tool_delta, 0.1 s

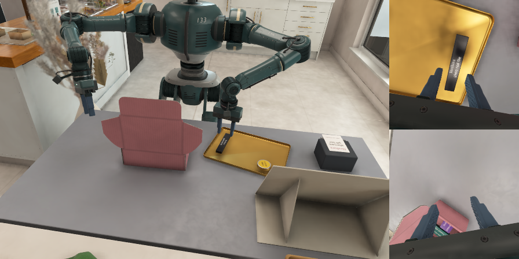R -383 537 899, 12 94 -31, -56 33 76, 60. L 151 649 952, 0 100 0, -92 0 39, 43. Base. Camera 720, 2 56 83, 100 -3 0

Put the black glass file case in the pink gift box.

R500500500 L499503528500500499500 B500500500
